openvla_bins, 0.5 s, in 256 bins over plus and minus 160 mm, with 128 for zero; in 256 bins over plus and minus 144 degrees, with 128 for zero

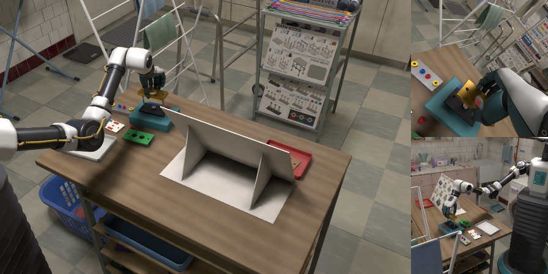R -210 -175 1515, 1 75 66, 18 -65 74, 42, tips 15 19 124, 21 77 126, 4 75 125, -12 73 121, -27 73 109. Base. Camera 993, -1 -76 -65

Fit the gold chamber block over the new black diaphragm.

127 134 134 128 128 128 71 128 130 127 128 128 128 128 128 128 128 128 128 128 128 128 128 128 128
